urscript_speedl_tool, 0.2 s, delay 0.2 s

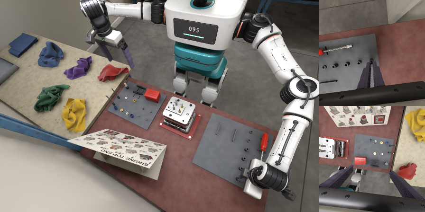R -272 508 535, 0 100 0, -88 0 48, 128. L 264 796 15, 0 100 0, -48 0 -88, 9. Base. Camera 866, -13 88 47, 99 15 0

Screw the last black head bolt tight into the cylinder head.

speedl(in_tool([0.000, 0.000, 0.000, 0.00, 0.00, 0.00]), a=5) # right
rq_move(0) # right
speedl(in_tool([-0.134, -0.058, -0.104, -0.02, 0.01, -1.12]), a=5) # left
rq_move(255) # left
set_base([0.000, 0.000, 0.00])
